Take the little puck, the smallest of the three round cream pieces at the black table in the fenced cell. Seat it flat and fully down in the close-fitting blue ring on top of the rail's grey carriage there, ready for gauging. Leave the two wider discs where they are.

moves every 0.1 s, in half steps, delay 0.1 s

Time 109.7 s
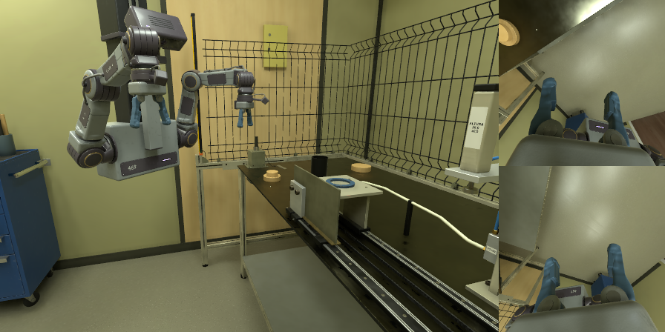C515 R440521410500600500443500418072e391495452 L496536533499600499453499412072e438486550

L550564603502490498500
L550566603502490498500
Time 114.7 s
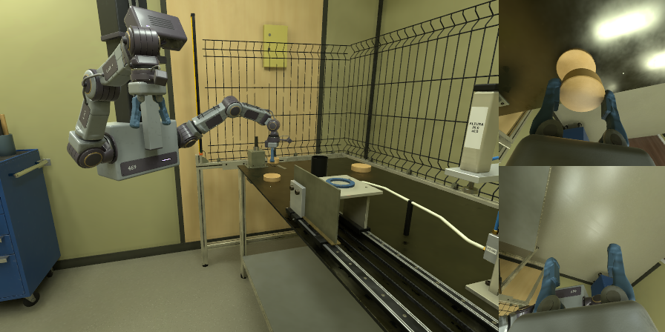C515 R440521410500600500443500418072e391495452 L531585601500600500474500403060e478515575

L525396449
L527398445
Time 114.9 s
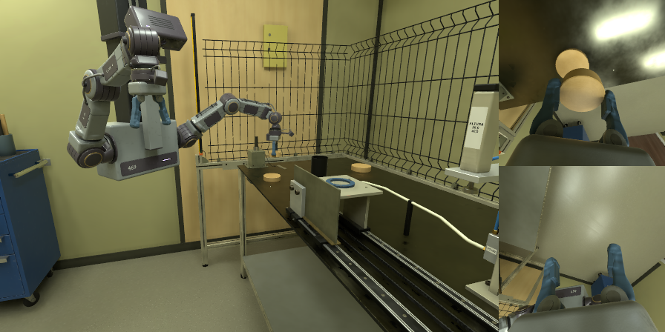C515 R440521410500600500443500418072e391495452 L533576597500600500474500403060e475511575

L527404445
L525410449500500500500
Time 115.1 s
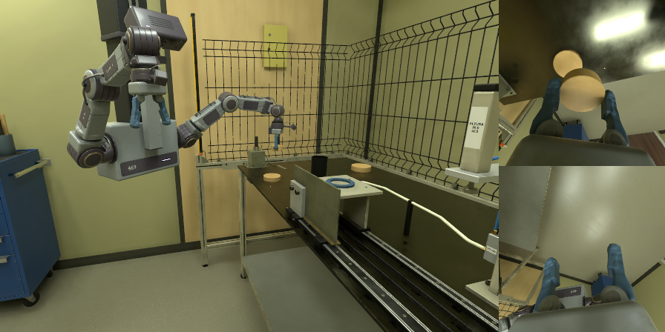C515 R440521410500600500443500418072e391495452 L535567592500600500474500403060e474509576

L519428460
L515448470
